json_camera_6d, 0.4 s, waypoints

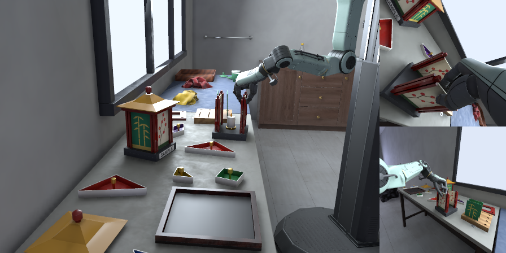R 242 -117 1509, 2 72 69, -96 -19 23, 1, tips 19 46 149, 31 64 151, 8 67 150, -13 52 67. Base. Camera 515, 0 -95 -30
{"arm": {"position": [0.242, -0.117, 1.509], "rotation": [-0.294, 0.669, -0.683, -0.955, -0.188, 0.228], "gripper": 0.001, "thumb": [0.019, 0.046, 0.149], "index": [0.031, 0.064, 0.151], "middle": [0.008, 0.067, 0.150], "ring": [-0.013, 0.052, 0.067]}, "base": [0.000, 0.000, 0.000]}

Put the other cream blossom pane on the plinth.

{"arm": {"position": [0.242, -0.117, 1.509], "rotation": [-0.294, 0.668, -0.683, -0.955, -0.188, 0.227], "gripper": 0.007, "thumb": [0.019, 0.042, 0.149], "index": [0.031, 0.068, 0.151], "middle": [0.008, 0.070, 0.150], "ring": [-0.013, 0.052, 0.067]}, "base": [0.000, 0.000, 0.000]}
